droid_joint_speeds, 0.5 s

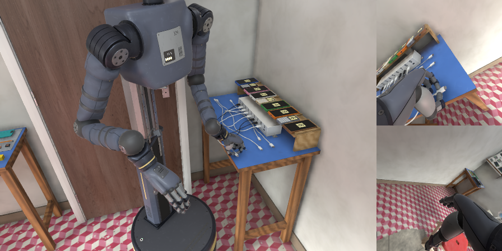R joints -28 13 17 131 29 -71 -14, 341 -300 209, 0 0 -100, 99 17 0, 96, tips 15 -12 123, 21 106 124, 4 106 125, -13 107 122, -28 104 102. L joints -18 15 -36 95 -40 -81 107, 289 214 13, 4 6 -100, -52 -85 -7, 0, tips 18 -36 106, 19 -57 108, 6 -44 65, -10 -40 59, -21 -41 53. Torso joints 927. Base. Camera 752 -673 830, -55 64 -54, 78 62 -5

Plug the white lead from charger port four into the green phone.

[0.00, 0.00, 0.00, 0.00, 0.00, 0.00, 0.00, 0.00, 0.000, 0.000, 0.000, 0.000, 0.000, 0.000, 0.000, 0.000, 0.000, 0.000, 0.000, 0.000, 0.000, 0.000, 0.000, -0.06, -0.10, 0.29, 0.50, 0.06, -0.64, -0.03, 1.00, 0.001, -0.005, -0.004, 0.002, 0.007, -0.006, 0.000, 0.000, 0.000, 0.000, -0.002, -0.001, 0.000, 0.000, 0.000, 0.001, 0.000, 0.000, 0.000]
